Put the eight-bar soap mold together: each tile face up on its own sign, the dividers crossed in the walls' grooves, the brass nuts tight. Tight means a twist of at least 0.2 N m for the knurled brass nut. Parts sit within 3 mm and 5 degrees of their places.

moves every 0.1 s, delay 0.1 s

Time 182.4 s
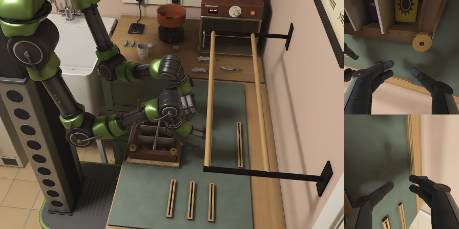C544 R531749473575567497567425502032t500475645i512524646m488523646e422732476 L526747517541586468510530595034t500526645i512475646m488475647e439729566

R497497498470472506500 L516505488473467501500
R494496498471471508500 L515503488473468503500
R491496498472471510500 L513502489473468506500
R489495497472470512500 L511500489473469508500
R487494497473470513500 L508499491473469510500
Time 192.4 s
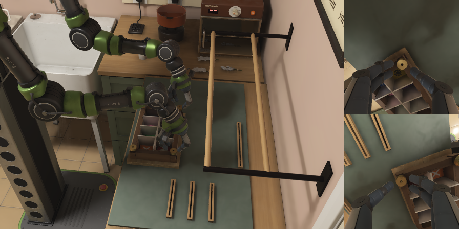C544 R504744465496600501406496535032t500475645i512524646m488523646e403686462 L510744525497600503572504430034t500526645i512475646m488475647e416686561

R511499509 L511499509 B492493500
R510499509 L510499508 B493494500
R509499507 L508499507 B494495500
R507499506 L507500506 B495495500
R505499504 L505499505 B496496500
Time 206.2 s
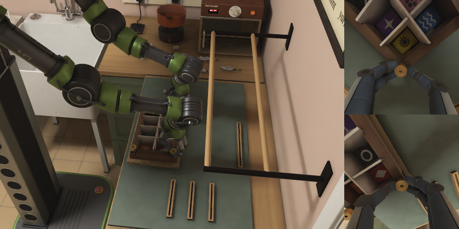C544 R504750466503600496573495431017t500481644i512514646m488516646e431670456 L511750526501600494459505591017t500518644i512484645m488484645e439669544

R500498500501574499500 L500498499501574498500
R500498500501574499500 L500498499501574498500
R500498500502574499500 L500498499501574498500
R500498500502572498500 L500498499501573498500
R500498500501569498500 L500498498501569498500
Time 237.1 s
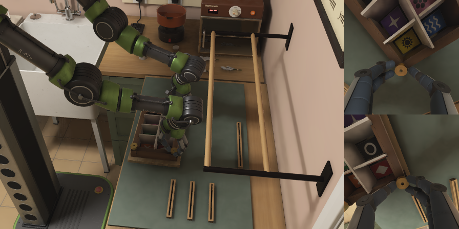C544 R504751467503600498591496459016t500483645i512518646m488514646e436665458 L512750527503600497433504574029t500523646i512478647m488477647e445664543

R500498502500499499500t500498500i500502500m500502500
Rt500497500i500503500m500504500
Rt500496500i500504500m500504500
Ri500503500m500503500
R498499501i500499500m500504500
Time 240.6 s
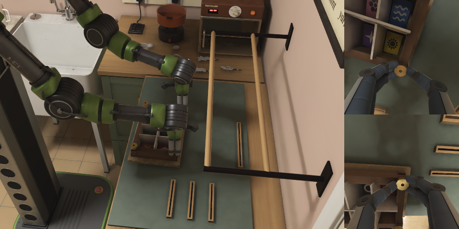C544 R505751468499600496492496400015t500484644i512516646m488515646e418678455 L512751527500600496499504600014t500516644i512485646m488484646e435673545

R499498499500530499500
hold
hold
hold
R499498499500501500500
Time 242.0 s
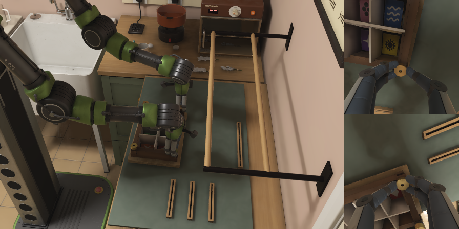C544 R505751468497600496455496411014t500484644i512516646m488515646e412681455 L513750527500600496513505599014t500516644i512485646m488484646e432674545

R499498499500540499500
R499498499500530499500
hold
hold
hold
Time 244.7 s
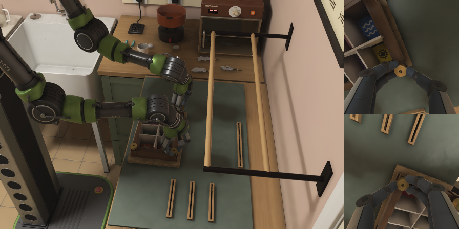C544 R505750467496600498406496467015t500484644i512516646m488515646e404684458 L513750527497600496559505581014t500516644i512486646m488484646e425679549

Rt500520491i500483493m500483493 Lt500480491i500517492m500519492
Rt500507498i500494498m500494498 Lt500493498i500506498m500507498
R498498500500499500500t500499500i500501500m500501500 L498497501500500499500t500501500i500499500m500499500
R498498500500495500500t500498500i500502500m500502500 L498497501500499499500t500502500i500498500m500498500
R498497501500487500500t500498499i500504500m500503500 L498497501500495500500t500503500i500498500m500497500
R498495501500468500500 L498495500500476500500i500498499
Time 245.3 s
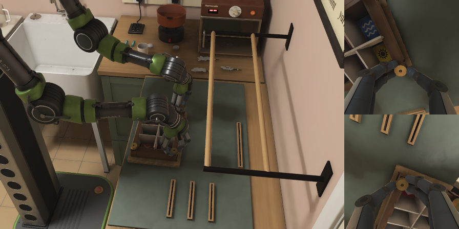C544 R505750467496600498407496464020t500480645i512517646m488517646e404684457 L513750527498600496558504581020t500519645i512483646m488481647e425679549

R498494501500449500500 L498493500500454500500m500499499
R499494501500434500500 L499494500500437500500t500500499
R500496501501427500500 L499496500500429500500i500499500m500499499
R500497501501423500500 L499501501500426501500t500501500i500498501m500499500
R500498501501422500500 L498504501501427501500t500502501i500498501
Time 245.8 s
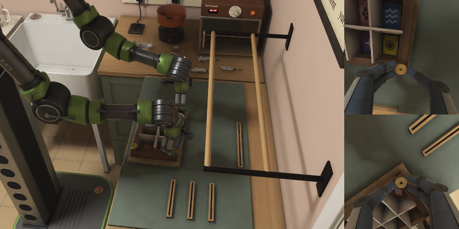C544 R504749467498600495459494409023t500479644i512520646m488519646e414680455 L512749527501600495491505599022t500520644i512481645m488479646e437671544

R499498501501422500500m500501500 L497503502501445501500i500498501
R498498501501423500500
R497500501501423501500m500501500 Lt500501500m500499500
R496503501501425501500 L498499501
R497503501501444501500 L498499501500499500500
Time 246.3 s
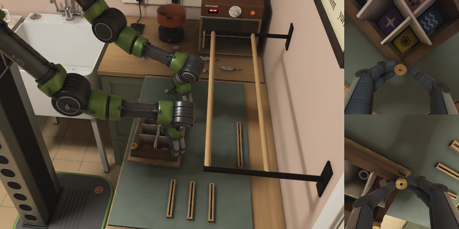C544 R505749467504600496562494422024t500479644i512520646m488520646e431670456 L512750528503600497437504578026t500522645i512479647m488479646e444665544

Rt500501501 L499499500
R498500501
Rt500500501
R498499500500499500500t500499500i500501500m500501500
hold
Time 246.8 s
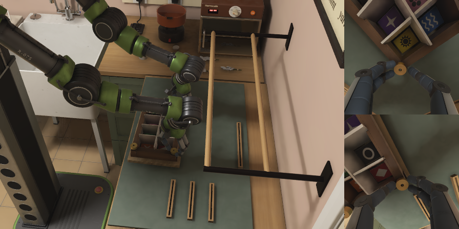C544 R504750467504600498587496451024t500480645i512520646m488520646e435666458 L512750527503600497437504578027t500522645i512479647m488478646e445665544

Rt500499500
Rt500499500
Rt500499500
Ri500501500
R499499500t500499500m500501500 L498500501
hold
R499499500
hold
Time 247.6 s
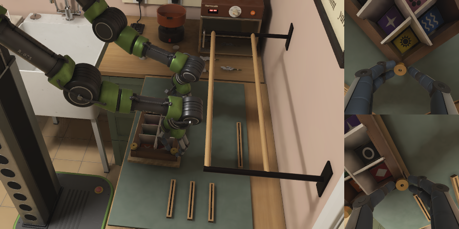C544 R505750467504600498587496451027t500477645i512522646m488522646e435666458 L512750528503600497437504578027t500522645i512479647m488478646e445665544

hold
Li500501500
Rt500504500i500496500m500495500 L499499499t500496500i500505500m500504500
R498499499
Rt500504500 Li500502500m500504500
Rt500499500i500496500m500495500 L498499500t500496501i500499500m500504501
Rm500495500 L498499500500501500500t500501500m500504500
R498499500500502500500i500496500m500495500 L498499500500502500500t500499500i500502500m500501500
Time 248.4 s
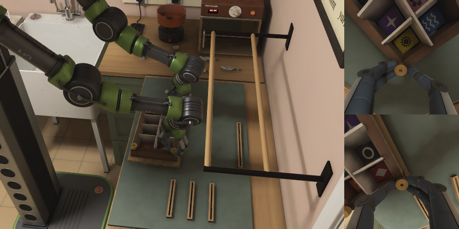C544 R505750467504600498587496451020t500479645i512517646m488516647e435666457 L512750527503600497437504578020t500519646i512481647m488482647e445664543

R498499501500511500500t500506498i500497499m500496498 L498499500500511500500t500489495i500511496m500509496
R498499501500521500500t500517494i500489496m500488495 L498499501500520500500t500479491i500517494m500515494
R498499501500528500500t500527487i500481491m500480490 L498498501500528500500t500482492i500514495m500513495
R499498500500530500500t500528485i500479490m500478489 L498498500500530500500t500481491i500515494m500515494
R499498500500522500500t500527486m500477489 L498498500500523500500t500479490i500518493m500517493
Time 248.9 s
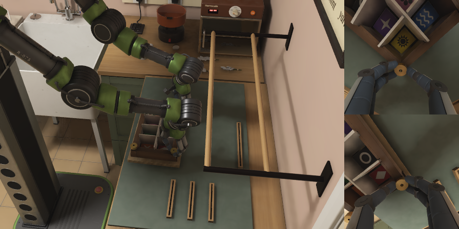C544 R505751467503600497574496433015t500482644i512514645m488514646e432669456 L512751527502600496456504590016t500517644i512484646m488484646e441668543

R498498499500513500500t500526487i500480491 Lt500476488i500520491m500519491
Lt500474486i500522490m500522490
Ri500482492
hold
hold
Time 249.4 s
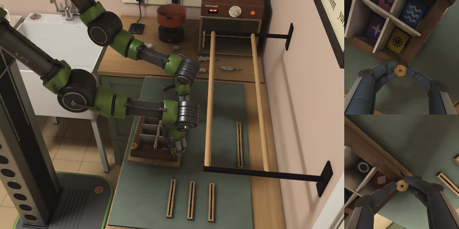C544 R505751468503600497563496423014t500483644i512513645m488515646e430670456 L513751527501600496470504595015t500516644i512484646m488484646e439669544

R498498499500508500500 L498498500500511500500
R498498499500516500500 L498498500500521500500
R498498499500522500500 L498497500500520500500
R498498499500523500500 L498497500501513500500
R498498499500518500500m500475488
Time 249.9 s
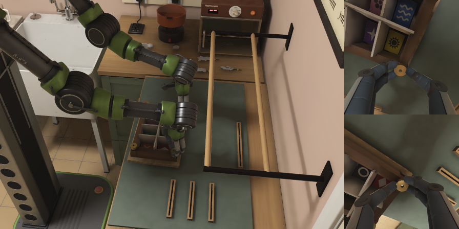C544 R505751467502600496547496412015t500483644i512513645m488516646e428672455 L513751527500600495488504599015t500516644i512484646m488484646e437671544

hold
hold
hold
hold
L498498500500511500500
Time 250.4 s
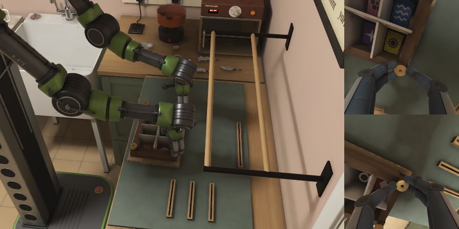C544 R505751467501600496539496408015t500483644i512513645m488516646e426673455 L513751527500600496490504599015t500516644i512484646m488484646e436671544

L498498500500521500500
L498498501500520500500
L498497501500513499500
hold
hold
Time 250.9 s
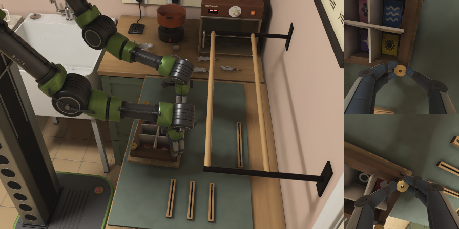C544 R505751467501600496539496408014t500483644i512512645m488516646e426673455 L513751527500600496509504599015t500516644i512484646m488484646e433674545

Rm500473487
hold
L498498500500506500500t500475487i500523490
L498498500500517500500
L498498501500521500500
L498498501500517500500
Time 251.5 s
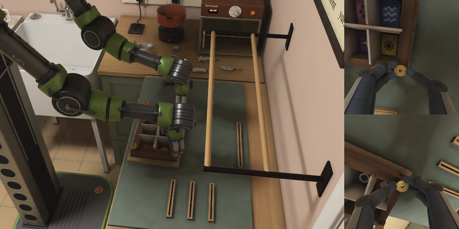C544 R505751467501600496539496408014t500483644i512511645m488516646e426673455 L513751527499600496519505598015t500516644i512484646m488485646e431675546

hold
hold
hold
hold
L499498501500512500500
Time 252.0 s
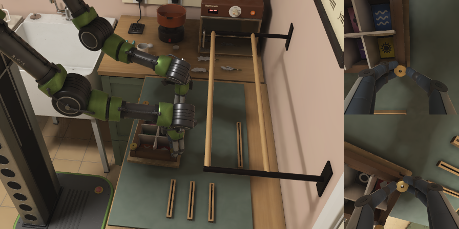C544 R505751467501600496539496408014t500483644i512511645m488516646e426673455 L513751527498600496529505596014t500516644i512485646m488484646e430676546

L499498500500521500500
L499497501501520500500
L498497501501513499500
hold
hold
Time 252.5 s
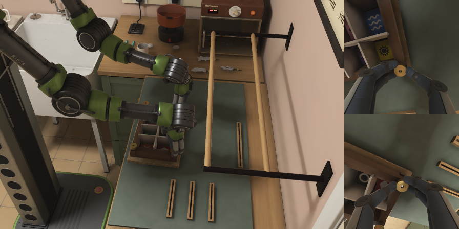C544 R505751467501600496539496408014t500483644i512511645m488516646e426673455 L513751527498600496546504589014t500516644i512484646m488484646e427678547

hold
L498498501
L498498501500507500500
L498498500500518500500
Rt500525488i500485493m500472486 L498498500500521500500
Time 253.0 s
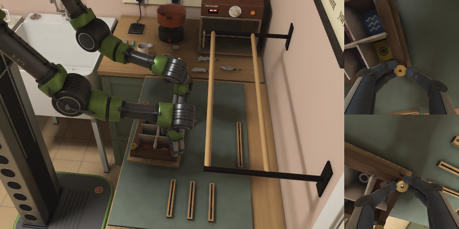C544 R505751467501600496539496408014t500483644i512511645m488516646e426673455 L513751527498600497553504585014t500516644i512484646m488485646e426678548

L497498501500516500500
hold
hold
L497498502500502500500t500476488i500525489m500518491
hold
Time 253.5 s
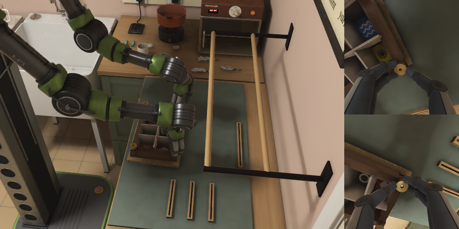C544 R505751468501600496539496408014t500482644i512511645m488516646e426673455 L513750527497600497564504577013t500516644i512483647m488487645e424680549

hold
L497498501500512500500
L497498501500521500500
L497498502500520500500
L497498502
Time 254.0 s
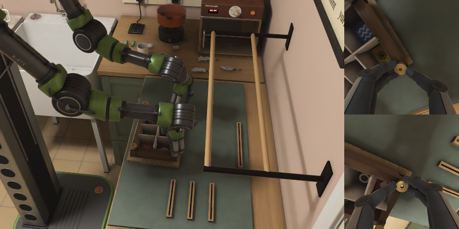C544 R505751468501600496539496408014t500482644i512511645m488516646e426673455 L513750526497600497575505566013t500516644i512482647m488489645e422681550

Li500527487m500514492
hold
hold
Rt500520492i500489495m500479490 Lt500482492i500522491m500509496
R497498498500499500500t500507498i500496499m500492498 Lt500494498i500508498m500503499
Rt500499500i500501500m500501500 L497498503500499500500t500501500i500499500m500499500
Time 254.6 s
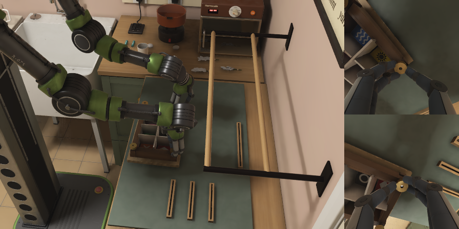C544 R505751468501600497539496408015t500481644i512511645m488516646e426673455 L513750526497600497578504563013t500516644i512481647m488490645e422681550

R497498498500494500500t500499500i500502500m500502500 L497498503500495500500t500502500i500498500m500498500
R497499499499477500500t500499499i500502499m500503499 L497499502500477500500t500503500i500497500m500497500
R498499499499461500500m500503500 L497499502500461500500
R498499500500464500500 L497499502501464500500m500499499
R498499500500477500500 L499499502501477500500m500499499
